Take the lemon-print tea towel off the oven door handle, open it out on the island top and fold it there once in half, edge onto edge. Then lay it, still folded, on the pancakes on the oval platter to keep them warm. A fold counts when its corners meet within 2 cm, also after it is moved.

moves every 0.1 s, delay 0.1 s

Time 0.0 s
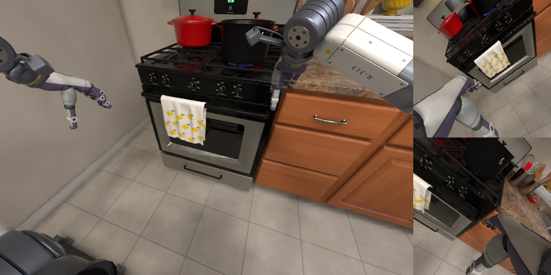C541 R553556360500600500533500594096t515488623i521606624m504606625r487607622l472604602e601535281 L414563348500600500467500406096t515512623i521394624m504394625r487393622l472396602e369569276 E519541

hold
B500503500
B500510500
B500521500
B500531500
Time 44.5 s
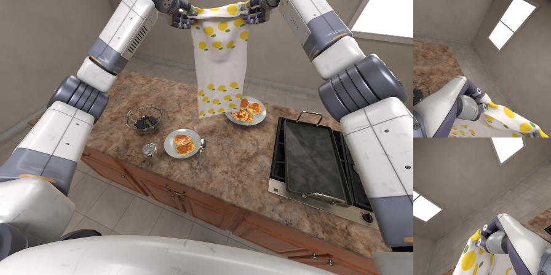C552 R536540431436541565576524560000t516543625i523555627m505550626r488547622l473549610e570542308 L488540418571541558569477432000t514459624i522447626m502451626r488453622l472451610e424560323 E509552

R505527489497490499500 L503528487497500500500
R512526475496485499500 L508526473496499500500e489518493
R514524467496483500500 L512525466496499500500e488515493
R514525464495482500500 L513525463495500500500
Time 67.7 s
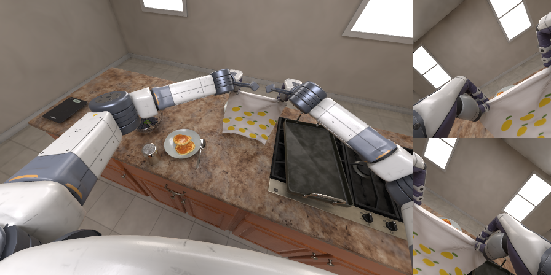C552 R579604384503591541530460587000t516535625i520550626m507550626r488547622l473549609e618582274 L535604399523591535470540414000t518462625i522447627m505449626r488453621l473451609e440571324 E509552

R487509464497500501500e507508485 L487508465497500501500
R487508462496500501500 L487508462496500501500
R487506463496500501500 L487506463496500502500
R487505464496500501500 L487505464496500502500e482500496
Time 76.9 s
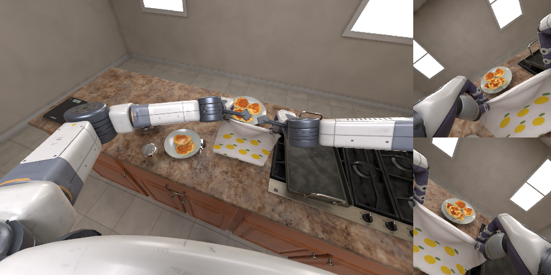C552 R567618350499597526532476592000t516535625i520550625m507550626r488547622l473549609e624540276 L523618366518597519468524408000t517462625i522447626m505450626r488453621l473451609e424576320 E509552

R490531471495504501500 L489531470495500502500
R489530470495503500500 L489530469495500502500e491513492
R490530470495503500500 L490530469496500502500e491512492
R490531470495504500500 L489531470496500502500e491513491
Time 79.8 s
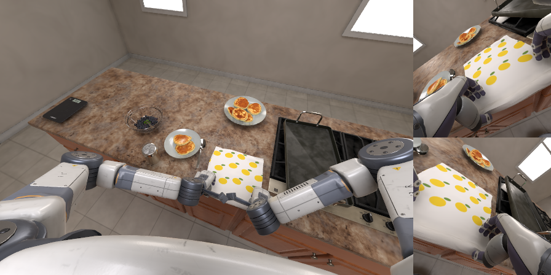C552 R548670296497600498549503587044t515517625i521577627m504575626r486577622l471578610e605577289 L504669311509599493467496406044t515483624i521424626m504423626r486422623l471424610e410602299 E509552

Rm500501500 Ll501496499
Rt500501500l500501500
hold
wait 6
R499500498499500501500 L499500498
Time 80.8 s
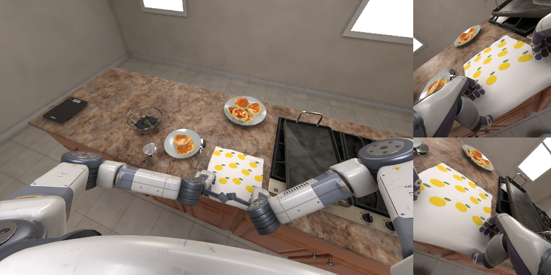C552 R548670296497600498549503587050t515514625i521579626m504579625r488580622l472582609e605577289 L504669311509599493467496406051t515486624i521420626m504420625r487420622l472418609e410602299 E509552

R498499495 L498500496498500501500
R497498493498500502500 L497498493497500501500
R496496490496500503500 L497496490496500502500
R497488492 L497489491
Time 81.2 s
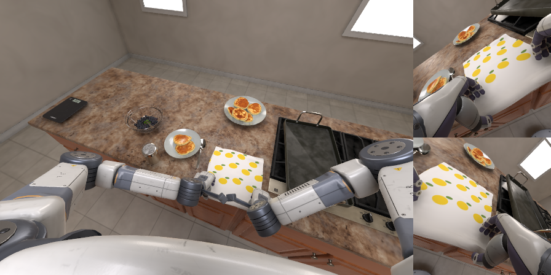C552 R547669293495600495549507587050t515514625i521579626m504579625r488580622l472582609e605577289 L503669308508599490467493406051t515486624i521420626m504420625r487420622l472418609e410602299 E509552

R499477496500501500500 L499477497500500500500
R501468504502501499500 L501468504503500499500e497488508
R503464512504500498500 L504464512505500498500e500486511
R506463519505500497500 L507463519506500498500e502485513
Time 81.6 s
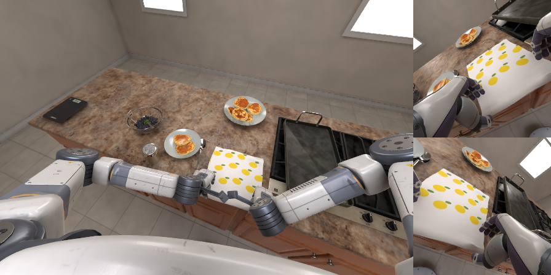C552 R546661292494600495549507587050t515514625i521579626m504579625r488580622l472582609e608573289 L503661307507599490467493406051t515486624i521420626m504420625r487420622l472418609e409599301 E509552

R509464524506500496500 L508464524506500498500
R509469523506500497500 L508468523506500498500
R506478517504500498500 L507477517504500498500
R503486511503500498500 L504486510503500499500
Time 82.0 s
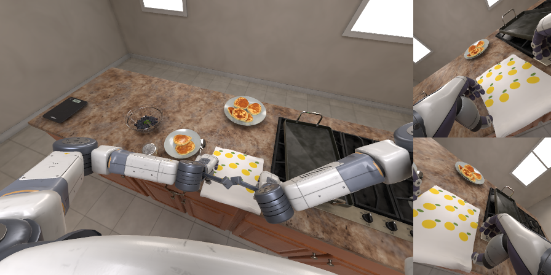C552 R550645302499600504549497587050t515514625i521579626m504579625r488580621l472582609e611561289 L506645317511599500467503406051t515486624i521420626m504420625r487420622l472418609e409594306 E509552

R501494505 L501494505
R500499501 L500499501
hold
hold
L500500500
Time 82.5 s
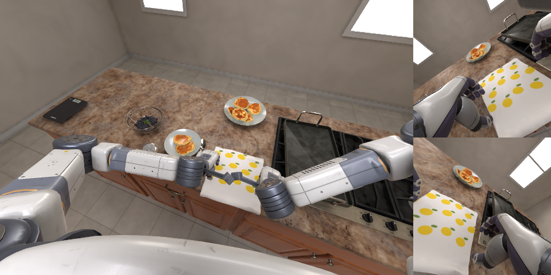C552 R550642304501600506549495587050t515514625i521579626m504579625r488580621l472582609e611559290 L507642319511599502467505406051t515486624i521420626m504420625r487420622l472418609e410592307 E509552

R500499500e501499500 Le500500503
Re502501499 Le500503504
Re503503498 Le500507504
Re504505498 Le500510505
Re504506498 Le501511505
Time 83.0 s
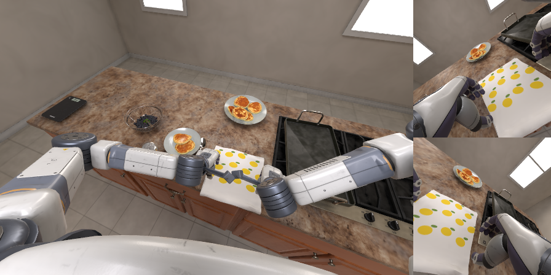C552 R551640304501600506549495587050t515514625i521579626m504579625r488580621l472582609e612557289 L507640319511599502467505406051t515486624i521420626m504420625r487420622l472418609e410591308 E509552

Re504506497 L500499500e501511505
Re504505497 Le501510505
R500501499e503505497 Le501510505
Re502504498 L500500500e501508504
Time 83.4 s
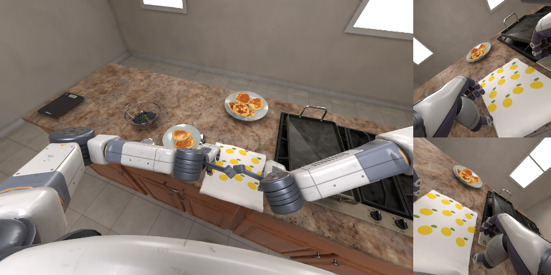C552 R550632304501600506549495587050t515514625i521579626m504579625r488580622l472582609e613552288 L507632319512599502467505406051t515486624i521420626m504420625r487420622l472418609e410588310 E509552

Le501505503
hold
hold
hold
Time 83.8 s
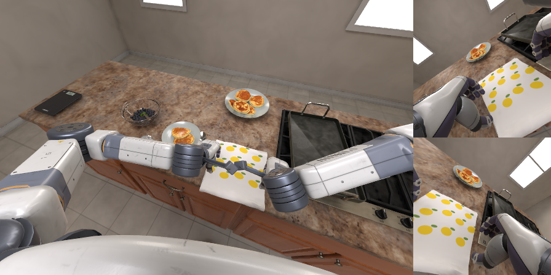C552 R550626304501600506549495587050t515514625i521579626m504579625r488580621l472582609e614548288 L507626319511599502467505406051t515486624i521420626m504420625r487420622l472418609e411585311 E509552

hold
R500501512500499500500
R499502526500498501500
R499503539500497501500
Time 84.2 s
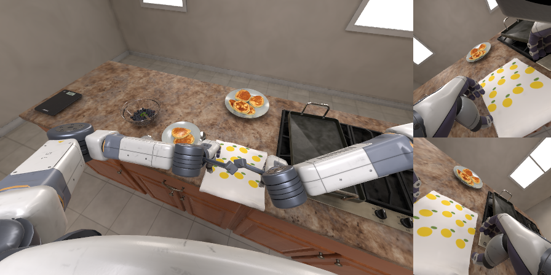C552 R550627308501600506548495587050t515514625i521579626m504579625r488580621l472582609e614548288 L507627319511599502467505406051t515486624i521420626m504420625r487420622l472418609e411585311 E509552

R498504548501496501500
R498504552501495501500
R498504553501495501500
R498503553502496501500
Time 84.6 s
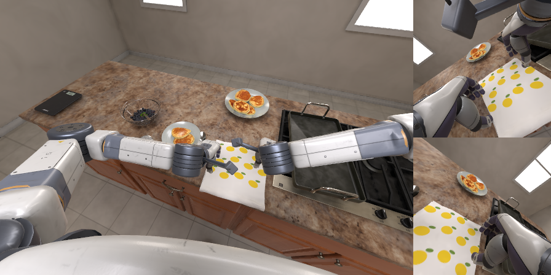C552 R550629328499600506543495590050t515514625i521579626m504579625r488580621l472582609e613545288 L507627319511599502467505406051t515486624i521420626m504420625r487420622l472418609e411585311 E509552

R498503552502496501500
R498504552502496501500e488499510
R498505553501495502500
R498504553501495502500
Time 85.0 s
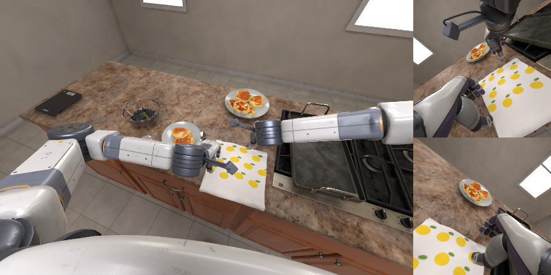C552 R549630350497600508538494593050t515514625i521579626m504579625r488580621l472582609e609545292 L507627319511599502467505406051t515486624i521420626m504420625r487420622l472418609e411585311 E509552

R498504552502496501500
R497504552502496501500
R497504553502496501500
R498505552501496501500
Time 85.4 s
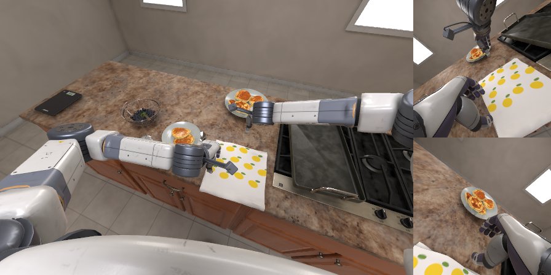C552 R548632370495600509532494594050t515514625i521579626m504579625r488580621l472582609e602548297 L507627319511599502467505406051t515486624i521420626m504420625r487420622l472418609e411585311 E509552

R498505552501496501500
R497505553502495501500
R497504551502496501500
R498504540502497501500
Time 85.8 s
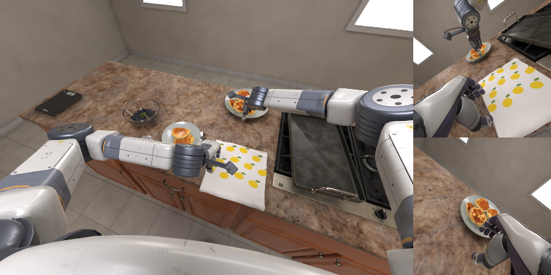C552 R547634395493599510525493597050t515514625i521579626m504579625r488580621l472582609e590553303 L507627319511599502467505406051t515486624i521420626m504420625r487420622l472418609e411585311 E509552

R498503528
R499502514501499500500
hold
hold
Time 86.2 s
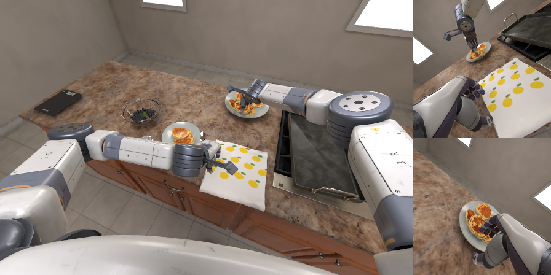C552 R547634405492599510523492597050t515514625i521579626m504579625r488580621l472582609e580559306 L507627319511599502467505406051t515486624i521420626m504420625r487420622l472418609e411585311 E509552

hold
L500501500
R500505500e499503501 L500506500e500506500
R500513500e499511501 L500513500e500514500
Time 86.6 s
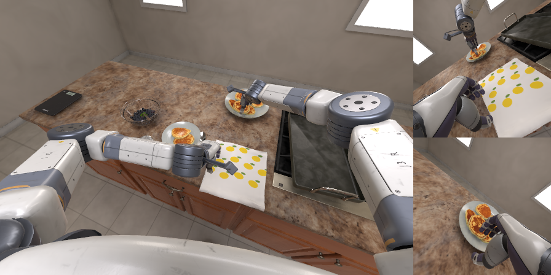C552 R547634405492599511523491597050t515514625i521579626m504579625r488580621l472582609e580559306 L507627319511599502467505406051t515486624i521420626m504420625r487420622l472418609e411585311 E509552

R500521500e499520500 L500521500e500520500
R500525501e499523500 L500525501e500523499
R500526501e498524500 L500526501e499524499
R500523500e500523500 L500523500e500523500
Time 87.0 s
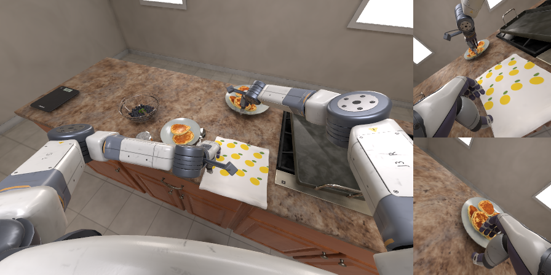C552 R547636405492599511523491597050t515514625i521579626m504579625r488580621l472582609e579558306 L507628320511599502467505406051t515486624i521420626m504420625r487420622l472418609e411585311 E509552

R500515499e502518500 L500515499e501519502
R500506500 L500506499
hold
hold
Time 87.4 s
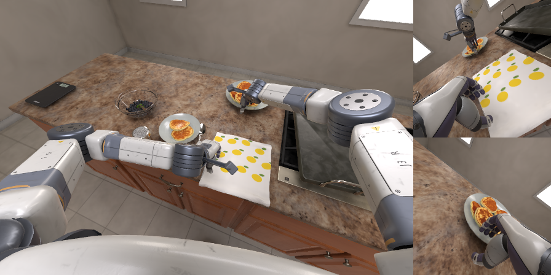C552 R547634405492599511523491597050t515514625i521579626m504579625r488580621l472582609e580558306 L507626319512599502467505406051t515486624i521420626m504420625r487420622l472418609e411585311 E509552

L500501500
hold
R500502500
R500508501
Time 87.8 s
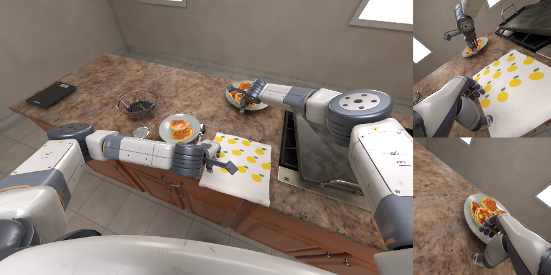C552 R547634405492599511523491597050t515514625i521579626m504579625r488580621l472582609e580558306 L507627319511599502467505406051t515486624i521420626m504420625r487420622l472418609e411585311 E509552

R501513502
R500512501
R500507501
R499504501
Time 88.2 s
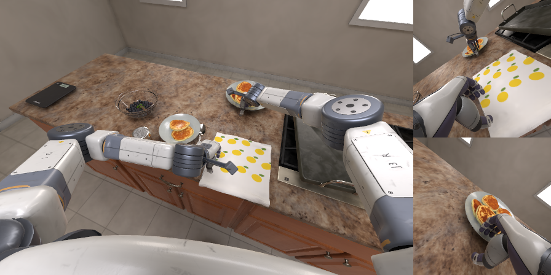C552 R547638406492599511523492597050t515514625i521579626m504579625r488580621l472582609e578561306 L507627319511599502467505406051t515486624i521420626m504420625r487420622l472418609e411585311 E509552

R499504500
R499505499
Rm500500501
R498505496
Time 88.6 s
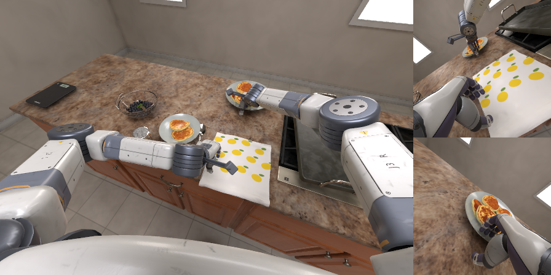C552 R547639406492599511523491597050t515514625i521579626m504580625r488580621l472582609e577562307 L507627320511599502467506406051t515486624i521420626m504420625r487420622l472418609e411585312 E509552

R497505492
R495505486
R492506480m500496500
R489506474i500496500m500493500
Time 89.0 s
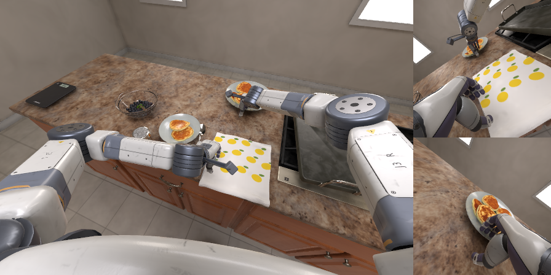C552 R545639403492599512523490597054t515514625i521582626m504584626r488580621l472582609e579560306 L507627319511599502467505406051t515486624i521420626m504420625r487420622l472418609e411585311 E509552

R488507471m500492500
R488507469i500495499m500491499
R488507468i500495499m500491499
R487508468m500490499
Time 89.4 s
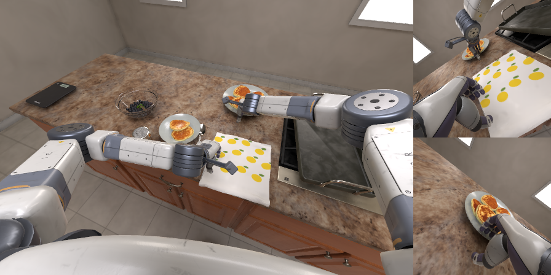C552 R542639394492599513523489597053t515514625i521581625m504584626r488580621l472582609e586557305 L507627320512599502467505406051t515486624i521420626m504420625r487420622l472418609e411585311 E509552

R488508468i500495500m500490499
R488508468m500490499
R488508469m500489499
R489508473
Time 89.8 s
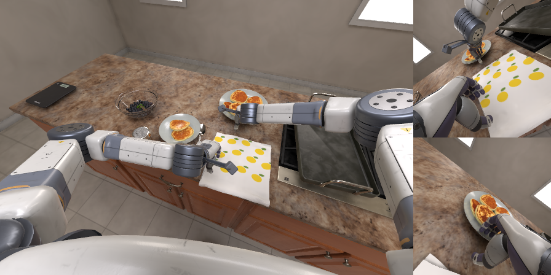C552 R537639382492599513523489597051t515514625i521579625m504582626r488580621l472582609e591555303 L507627320512599502467505406051t515486624i521420626m504420625r487420622l472418609e411585311 E509552

R491508477
R494508483i500498500m500490498
R496508487
Ri500499500
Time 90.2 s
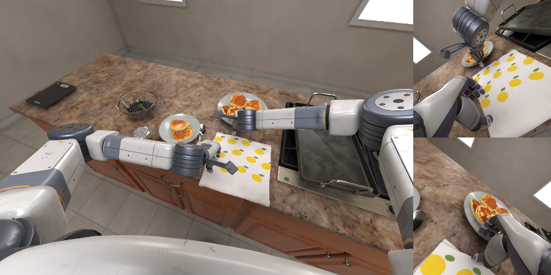C552 R534639374492599513523489597050t515514625i521578625m504580625r488580621l472582609e593555302 L507627320511599502467505406051t515486624i521420626m504420625r487420622l472418609e411585311 E509552

hold
hold
R499500494i500500501
R499492491
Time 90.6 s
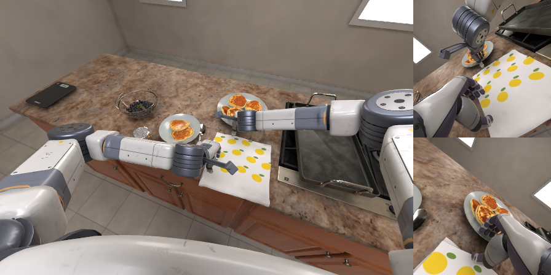C552 R534639373492599513523489597049t515514625i521578625m504579625r488580621l472582609e593554302 L507627320511599502467505406051t515486624i521420626m504420625r487420622l472418609e411585311 E509552

R502484482497501500500i500501500 L500501500
R506481471497503499500m500498500 L500502499499500500500
R510487458497505499500i500501500m500506502 L500504497
R512495450497505499500i500501500m500508502 L500504497499500501500
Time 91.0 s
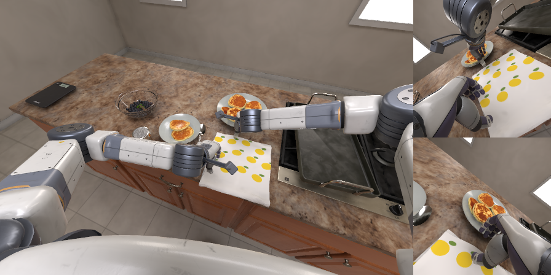C552 R534634365493599510525492597045t515514625i521578625m504571624r488580621l472582609e597550299 L507627319511599501467505406051t515486624i521420626m504420625r487420622l472418609e411586311 E509552

R513500447496506499500 L500505498499499501500
R513501446496506499500m500503500 L500505498498499500500
R513501446496506499500e515497489 L500505498
R513501446496506498500 L499505498499500501500
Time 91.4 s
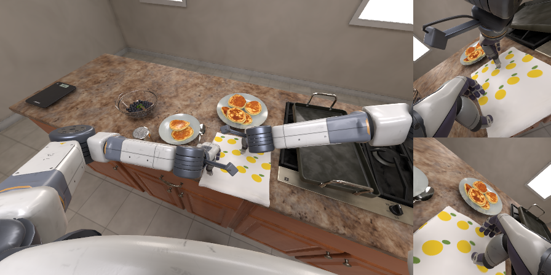C552 R540632343494600506533496594050t515514625i521579625m504579626r488580621l472582609e606548294 L507629318511599499468503405051t515486624i521420626m504420625r487420622l472418609e411587311 E509552

R513500446496506498500 L499505497499499501500
R513501445496506499500 L500505497
R513503445496506499500 L501506498499500500500
R513505448496506498500 L500508499498500500500
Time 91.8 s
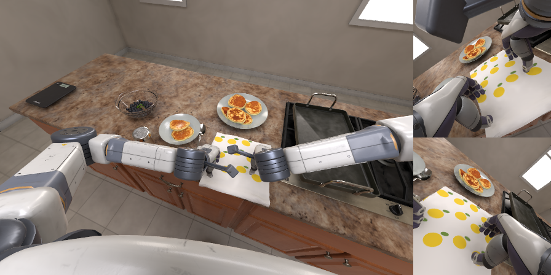C552 R545632320496600502541500591050t515514625i521579625m504579625r488580621l472582609e612549290 L507631317510599498469501405051t515486624i521420626m504420625r487420622l472418609e412588310 E509552

R509512461 L499516499
R504518475 L499523499
R501518485 L499523499
R500513492 L500516500
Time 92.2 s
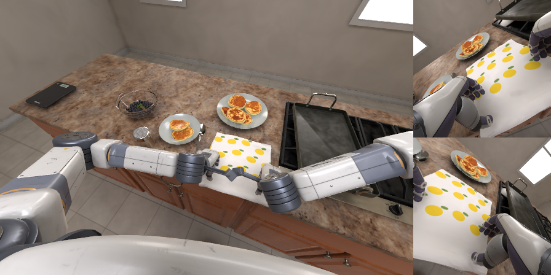C552 R549638302498600499546502589050t515514625i521579625m504579625r488580621l472582609e614555288 L507639317510599496469500405051t515486624i521420626m504420625r487420622l472418609e411591308 E509552

R500507497 L500508500
R500503499
Lm500500501
hold
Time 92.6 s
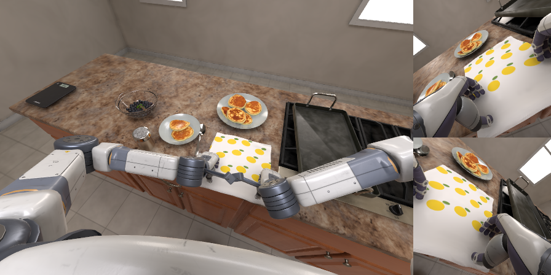C552 R549640300498600498546502589050t515514625i521579625m504579625r488580621l472582609e613558288 L506642316510599496469500405051t515486624i521420626m504420625r487420622l472418609e411593307 E509552

Lm500501501
R500501500500501500500 L500502500m500501500
R500502500
R500503500 L501503500
R500503500 L501503500
R500503500
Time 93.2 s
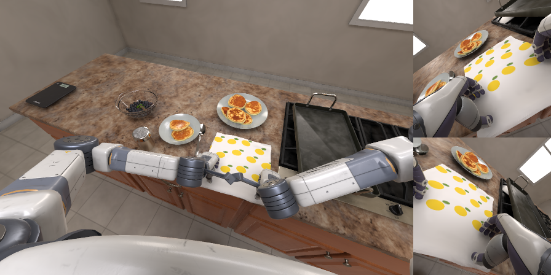C552 R549641300498600498546502589050t515514625i521579625m504579625r488580621l472582609e613558288 L507642317510599496469500405050t515486624i521420626m504421625r487420622l472418609e411593307 E509552

R500503500
R500503501 L500503500
R500503501 Lt501499500
hold
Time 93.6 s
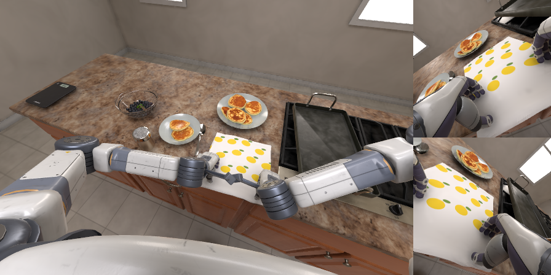C552 R549642300498600498546502589050t515514625i521579625m504579625r488580621l472582609e613559288 L507642317510599497469500405050t515486624i521421626m504421625r487420622l472418609e411593307 E509552

Li499500500
Lm500499500
Lr500499500
Rt501500500
R500502500
L500503500i500501500m501500501
R500503500
Li501501500
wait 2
Rt500499499
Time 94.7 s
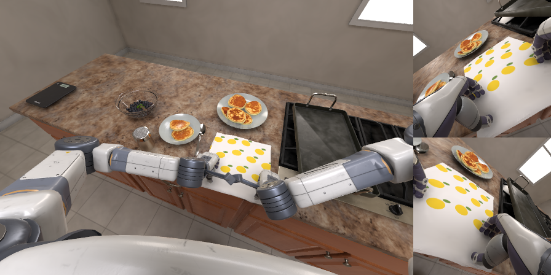C552 R549643300498600499546502589050t515514624i521579625m504579625r488580621l472582609e613559289 L507643317510599497469500405050t515486624i521421625m504421625r488420621l472418609e411593307 E509552

Lm500499501
Ri500501500
Rm500501500
Rt500505500i500495500m500495500r500495500l500495500 Lt500495500i500505499m500505500r500505500l500506500
Rt500505501 Li500505500
Ri500495500r500495500 Lt500495500i500505500m500505500r500505500l500505500
R500503500t500504500i500495500m500496500r500495500l500495500 L500504500t500496500i500504500m500505500r500505500l500505500
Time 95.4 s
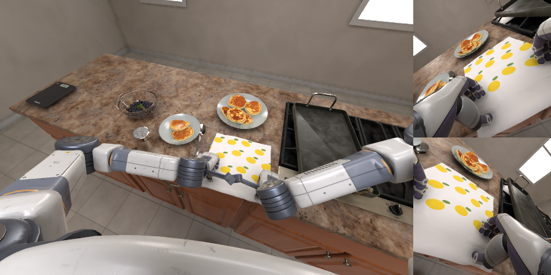C552 R549643300498600499546502589043t515517624i521576625m504575625r488576622l472577609e612559289 L507643317510599497469500405043t515482624i521425625m504425625r488424621l472424609e411593307 E509552

Rt500504500i500495500m500496500r500495500 Lt500496500i500505500m500505500r500505500l500505500
Rt500504500i500495500m500496500r500495500l500495500 L500503500t500496500i500505500m500505500r500505500l500505500
Rt500504500i500495500m500496501r500495500l500495500 Lt500495500i500504500m500504500r500505500l500505500
Rt500504500i500495500m500496501r500495500l500495500 Li500505500m500504500r500505500l500505500
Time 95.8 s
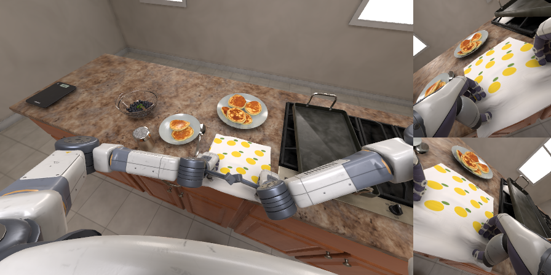C552 R549643301498600499546502589035t515521624i521570625m504571625r488570622l472572609e612559289 L507643317510599497469500405033t515479625i521430625m504430625r488430621l472430609e411593307 E509552

Rt500505500i500495500m500496501r500495500l500495500 Lt500495500i500505500m500504501r500505500l500505500
Rt500505500i500495500m500495500r500495500l500495500 Lt499495500i500505500m500504501r500505500l500505500
Rt500505500i500495500m500495500r500495500l500495500 Lt499495500i500505500m500504501r500505500l500505500
Rt500505500i500495500m500495500r500495500l500495500 L499504500t500494500i500505500m500504500r500505500l500505500
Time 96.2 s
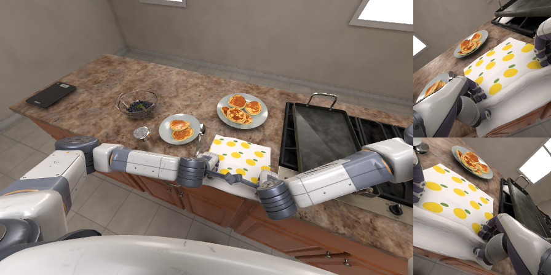C552 R549643301498600499546502589024t515525625i521565625m504565625r488564622l473565609e612559289 L507643317510599497469500405023t515474625i521436625m505436625r488436621l472436609e411593307 E509552

Rt500505500i500495500m500496500r500495500l500495500 Lt500494500i500505500m499505500r500505500l500505500
Rt500506500i500495500m500496500r500495500l500495500 Lt500494500i500505500r500505500l500505500
Rt500506500i500494500m500496501r500495500l500494500 L500503500t500494500i500505500m500504501r500505500l501505500
R501503500t500507500i500494500m500496501r500495500l500494500 Lt500493500i500506500m500504501r500505500l501505500
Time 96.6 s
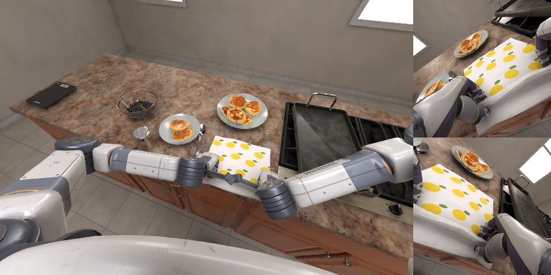C552 R549643301498600499546502589015t515530625i521559626m504560625r488558622l472559609e612559289 L507643317510599497469500405012t515469625i521441626m504441625r488442622l472443609e411593307 E509552

Rt500508499i500493499m500495500r500495500l500494500 Lt500492499i500506499m500504500r500505500l500505500
Rt500504499i500492499m500494499r500495500l500494500 Lt500496499i499507499m500505500r500505500l500505500
Ri500492499m500494500r500494500l500495500 Li499507499m500506500r500505500l500505500
Ri500498499m500494500r500494500 Li500508499r500506500
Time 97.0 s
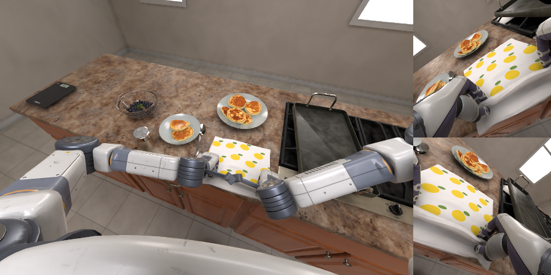C552 R549643301498600499546502589009t515530626i521554626m504555626r488552622l472551610e613559289 L507642317510599497469500405008t515469626i521445626m504445626r488447622l472449609e411593307 E509552

R501503499m500494500 Lt500493498i500505498m500501499
Rt501512497i500494498m500498498 L499503500t501479494i499509496m500504498
R500503499t502524493i499486496m501496497 Lt503466488i498514494m501507496r500502499
Rt503534486i498480492m501493495 L499503500t504459482i498518491m501509495
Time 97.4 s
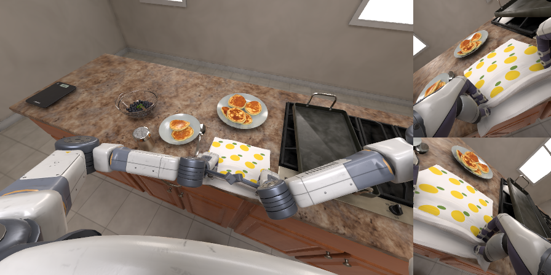C552 R549642301498600499546502589007t515530625i521553626m504552626r488547622l472549610e613559288 L507642317510599496469500405006t515470626i521450625m504448625r488452622l472451609e411593307 E509552

Rt504537484i498480491m501491496 L499504500
Ri497480491
hold
Rt504536484i498479491m500490495
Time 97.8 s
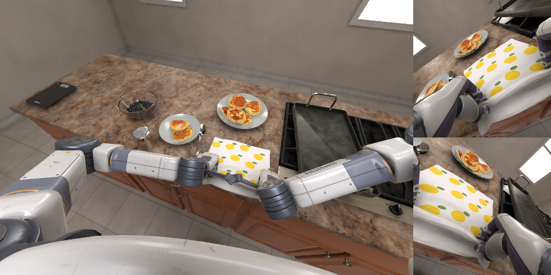C552 R549642300498600499546502589004t515533625i521552626m505552626r488547622l472549610e613559289 L507642317511599496469500405004t515466625i521447626m504447625r487452622l472451609e411593307 E509552

Rm500489495
Rt504537483i497479490
Rt504537483
L500504501500499501500
Ri498479490
